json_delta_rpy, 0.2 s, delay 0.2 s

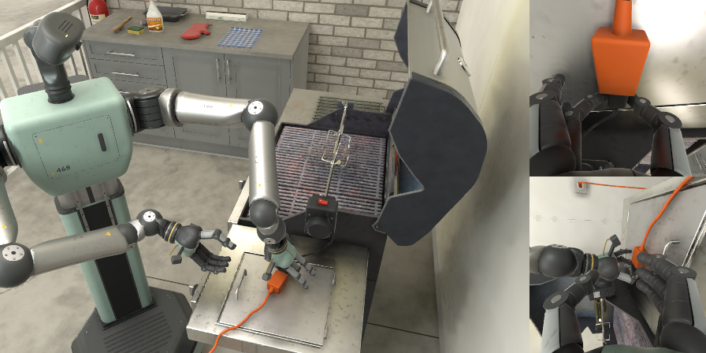R 483 261 144, 68 67 -30, -12 -30 -95, 54, tips 0 -36 145, 23 35 147, 0 35 147, -23 35 147. L 529 430 28, -11 28 -95, -88 -47 -4, 24, tips 0 21 144, 23 -78 145, 0 -21 147, -23 -79 145. Camera 1251 -64 1056, -68 40 -61, 51 86 -1

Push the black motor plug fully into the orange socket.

{"left": {"grip": 0.38, "thumb": {"thumb_x": 0.0, "thumb_y": 7.8, "thumb_z": 0.1}, "index": {"index_x": 0.0, "index_y": -12.1, "index_z": -7.2}, "middle": {"middle_x": 0.0, "middle_y": -9.6, "middle_z": 0.1}, "ring": {"ring_x": 0.0, "ring_y": -12.3, "ring_z": -6.7}}}
